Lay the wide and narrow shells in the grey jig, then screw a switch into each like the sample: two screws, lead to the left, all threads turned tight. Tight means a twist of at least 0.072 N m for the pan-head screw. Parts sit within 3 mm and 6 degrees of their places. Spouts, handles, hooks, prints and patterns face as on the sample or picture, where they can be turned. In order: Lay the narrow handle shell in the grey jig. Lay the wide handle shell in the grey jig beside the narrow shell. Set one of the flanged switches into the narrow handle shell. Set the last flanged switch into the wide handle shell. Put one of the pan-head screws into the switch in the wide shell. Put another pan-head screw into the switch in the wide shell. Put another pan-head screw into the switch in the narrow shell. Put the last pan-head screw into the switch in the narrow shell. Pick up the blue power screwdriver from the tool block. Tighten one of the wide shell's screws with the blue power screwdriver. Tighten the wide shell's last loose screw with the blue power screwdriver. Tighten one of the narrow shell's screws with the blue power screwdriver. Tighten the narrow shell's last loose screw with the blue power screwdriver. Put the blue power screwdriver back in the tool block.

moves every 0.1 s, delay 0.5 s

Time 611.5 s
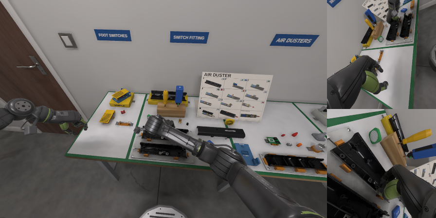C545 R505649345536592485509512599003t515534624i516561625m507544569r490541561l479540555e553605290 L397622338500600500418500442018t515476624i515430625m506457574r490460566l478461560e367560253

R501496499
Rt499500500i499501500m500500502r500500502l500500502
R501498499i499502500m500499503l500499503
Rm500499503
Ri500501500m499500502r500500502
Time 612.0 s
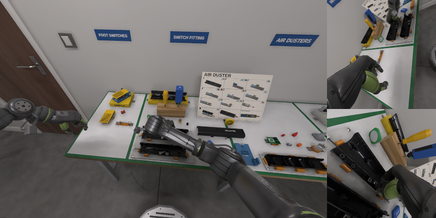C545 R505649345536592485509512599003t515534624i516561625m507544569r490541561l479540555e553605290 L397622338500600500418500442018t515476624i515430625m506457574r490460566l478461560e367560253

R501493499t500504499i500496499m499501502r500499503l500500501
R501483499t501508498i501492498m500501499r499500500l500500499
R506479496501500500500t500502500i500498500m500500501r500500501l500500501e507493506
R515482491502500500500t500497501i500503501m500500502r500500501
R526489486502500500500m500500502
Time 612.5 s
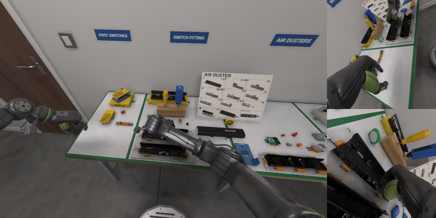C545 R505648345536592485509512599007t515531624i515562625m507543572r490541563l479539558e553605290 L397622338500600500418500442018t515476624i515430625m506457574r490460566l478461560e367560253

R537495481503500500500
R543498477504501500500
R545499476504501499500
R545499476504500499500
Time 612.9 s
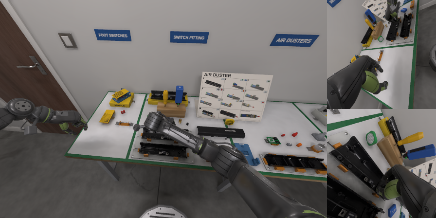C545 R506642345536592486509512599000t515536623i516557624m506544572r490541564l478539558e554603291 L397622338500600500418500442018t515476624i515430625m506457574r490460566l478461560e367560253

R544500476504500499500e545499478
R544500476504500499500
R544499476504500499500
R544499477504500500500
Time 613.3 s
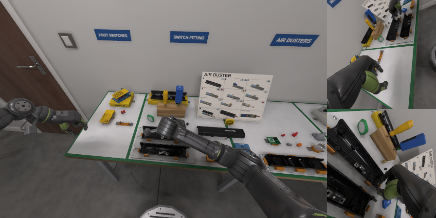C545 R518640339536593489509508599005t515532624i516561625m506544574r490540566l478539559e570606286 L397622338500600500418500442018t515476624i515430625m506457574r490460566l478461560e367560253

R544500477503500500500
R540503479503500499500
R531509484503500499500e527487474
R519515489e516492482
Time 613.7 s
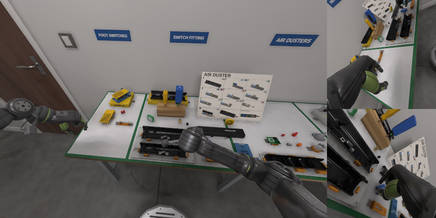C545 R537640329537593496509501600005t515532624i516561625m506544574r490540566l478539559e590607276 L397622338500600500418500442018t515476624i515430625m506457574r490460566l478461560e366561254

R508518495e505499490
R502514499
hold
hold
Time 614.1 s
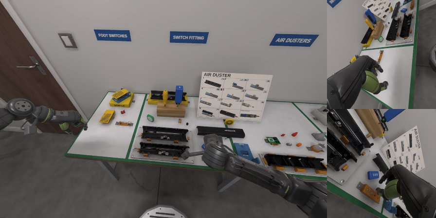C545 R558640318538593502509495599005t515532624i516561625m506544574r490540566l478539559e607602261 L396622338500600500418500442018t515476624i515430625m506457574r490460566l478461560e366561254

R501499499
hold
R502502499
R502507498
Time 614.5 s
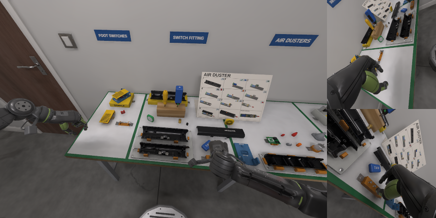C545 R562647316538592503509493599005t515532624i516561625m506544574r490540566l478539559e611601256 L396622338500600500418500442018t515476624i515430625m506457574r490460566l478461560e366561254

R502510498
R501510499
R501507499
hold
R501500499
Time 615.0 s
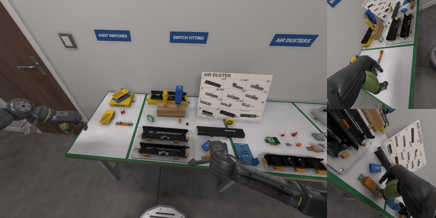C545 R563648315538592503509493599005t515532624i516561625m506544574r490540566l478539559e611601255 L396622338500600500418500442018t515476624i515430625m506457574r490460566l478461560e366561254

hold
hold
Rt501502500i500499500
Rt501504499i500496499m500500498r500500499l501500499
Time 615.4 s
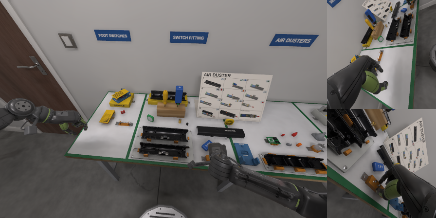C545 R563652315538592503509493599005t515532624i516561625m506544574r490540566l478539559e611602254 L396622338500600500418500442018t515476624i515430625m506457574r490460566l478461560e366561254

Rt501504499m500500497r500500497l501500497
Rt501504499m500500497
Rm500500497r500500497
Rl500501499
Rm500500498l500501499
Rr500501499
hold
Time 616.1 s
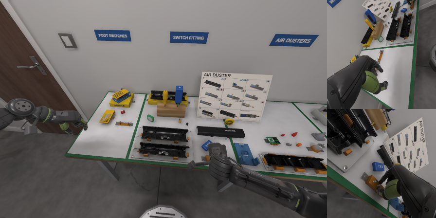C545 R563652315538592503509493599002t515535624i516560625m506544572r490541564l479539558e611602254 L396622338500600500418500442018t515476624i515430625m506457574r490460566l478461560e366561254

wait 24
R501499499
hold
hold
hold
hold
hold
hold
hold
Rm500500499l500500499
hold
hold
hold
R501499499
hold
hold
hold
R500495499
R500491499
R501489500
R501486500
R498480500t500501500
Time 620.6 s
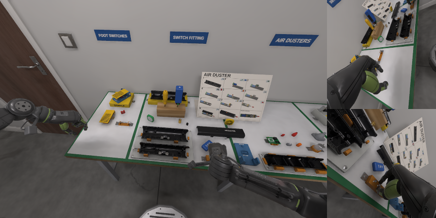C545 R563652315538592503509493599002t515535624i516560625m507544568r490541561l479540555e611602254 L396622338500600500418500442018t515476624i515430625m506457574r490460566l478461560e366561254

R493475502
R480482509498500500500e483506524
R467490517497500500500e469512534
R458496521497501501500t500502500i500498500e459515537
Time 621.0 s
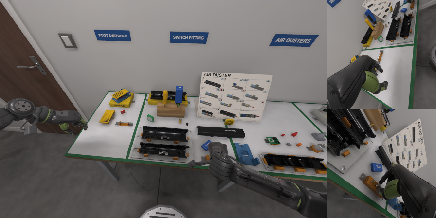C545 R563649315538592503509493599000t515536624i516558625m507544568r490541561l479540555e611601255 L396622338500600500418500442018t515476624i515430625m506457574r490460566l478461560e366561254

R455499522496500501500
R456500522496500500500
R456499521497500500500t500503499i500497499m500500501
R456499521497500501500
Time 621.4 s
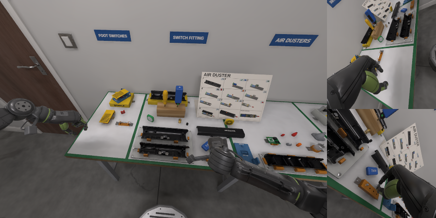C545 R558641318538592502509494599000t515536624i516558625m507544568r490541561l479540555e608602261 L396622338500600500418500442018t515476624i515430625m506457574r490460566l478461560e366561254

R456499521497500501500
R456498522497500501500e455493523
R456499522497500501500e455490521
R457499522497500501500
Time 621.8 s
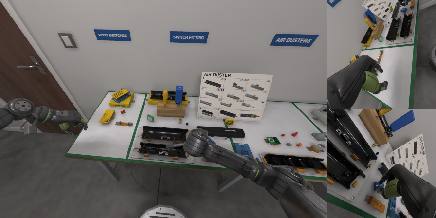C545 R540640327538593496510500600000t515537624i516558625m507544568r490541561l479540555e590607275 L396622338500600500418500442018t515476624i515430625m506457574r490460566l478461560e366561254

R458500520496499501500
R462499518497499501500e461480516
R469501515498500501500e470475516
R482507509e482482511
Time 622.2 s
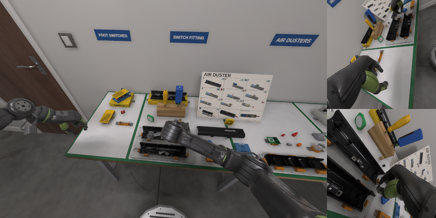C545 R522640335537592492510505599000t515537624i516558625m507544569r490541561l479540555e569607286 L397622338500600500418500442018t515476624i515430625m506457574r490460566l478461560e366561254

R494512503e493491505
R500509500e499497502
hold
hold
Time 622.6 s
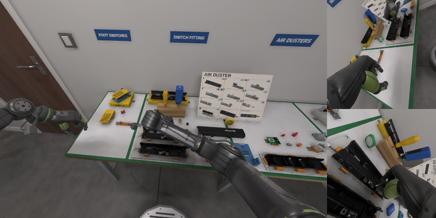C545 R502640346537592486509512599000t515537624i516558625m507544569r490541561l479540555e550600294 L397622338500600500418500442018t515476624i515430625m506457574r490460566l478461560e367560253

hold
R501499499
hold
R501500496
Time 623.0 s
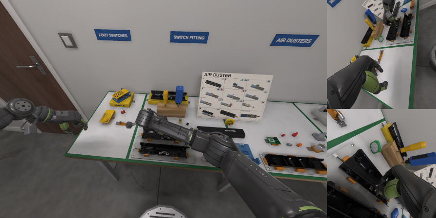C545 R496644349536592485510512599000t515537624i516558625m507544569r490541561l479540555e546595297 L397622338500600500418500442018t515476624i515430625m506457574r490460566l478461560e367560253

R500502491e501500500
R500504490e501499501
R500505494e500498501
R501504497e499498501
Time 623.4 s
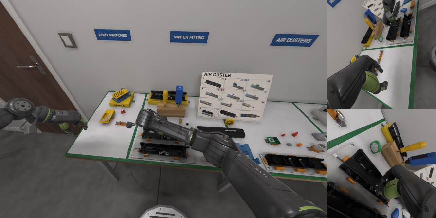C545 R496644349536592485510512599000t515537624i516558625m507544569r490541561l479540555e546595297 L397622338500600500418500442018t515476624i515430625m506457574r490460566l478461560e367560253

R501501499
R501500499
hold
hold
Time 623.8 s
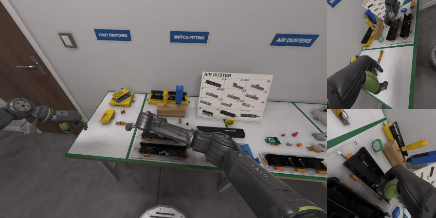C545 R496646346536592485510512599000t515537624i516558625m507544569r490541561l479540555e547595297 L397622338500600500418500442018t515476624i515430625m506457574r490460566l478461560e367560253

hold
R500500499e498495503
R500501499e499493504
R501501500e499494503
R501501499e499495502
R501501499e499494503
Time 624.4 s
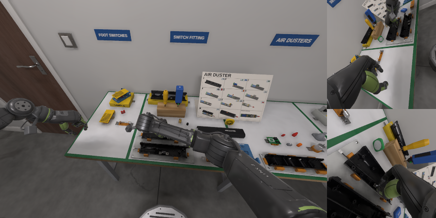C545 R496647346536592485510512599000t515537624i516558625m507544569r490541561l479540555e547595297 L397622338500600500418500442018t515476624i515430625m506457574r490460566l478461560e367560253

R501501499e498495503
R501500500e498495502
R500499499e498497501
R500499498
